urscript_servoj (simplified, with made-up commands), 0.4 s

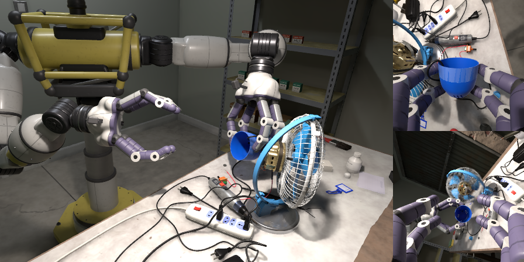R joints 37 -4 -43 102 -133 41 -40, 681 338 952, 34 94 -1, 39 -15 -91, 93, tips 29 -59 235, 29 59 235, -29 59 235, -29 -59 235. L joints 82 88 -69 116 -87 74 -132, 636 618 868, 40 -18 -90, -87 -37 -32, 86, tips 30 55 234, 29 -57 234, -29 -44 234, -29 42 233. Torso joints 459. Camera 1392 281 1273, -89 18 -41, 17 98 5
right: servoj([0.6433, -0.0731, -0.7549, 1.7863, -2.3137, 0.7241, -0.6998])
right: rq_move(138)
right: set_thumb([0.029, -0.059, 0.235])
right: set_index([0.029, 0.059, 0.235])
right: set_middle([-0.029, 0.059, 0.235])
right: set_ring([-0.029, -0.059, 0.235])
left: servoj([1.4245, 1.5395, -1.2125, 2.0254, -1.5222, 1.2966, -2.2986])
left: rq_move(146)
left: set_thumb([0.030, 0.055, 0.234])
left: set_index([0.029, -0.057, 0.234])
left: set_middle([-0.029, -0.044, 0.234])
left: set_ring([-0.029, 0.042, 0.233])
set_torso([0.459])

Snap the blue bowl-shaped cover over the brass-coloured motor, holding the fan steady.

right: servoj([0.6427, -0.0740, -0.7534, 1.7862, -2.3126, 0.7268, -0.7016])
right: rq_move(137)
right: set_thumb([0.029, -0.060, 0.235])
left: servoj([1.6293, 1.3015, -1.2103, 1.9989, -1.6487, 1.7327, -2.0620])
left: rq_move(165)
left: set_thumb([0.029, 0.025, 0.226])
left: set_index([0.029, -0.012, 0.223])
left: set_middle([-0.029, -0.004, 0.220])
left: set_ring([-0.029, 0.003, 0.220])
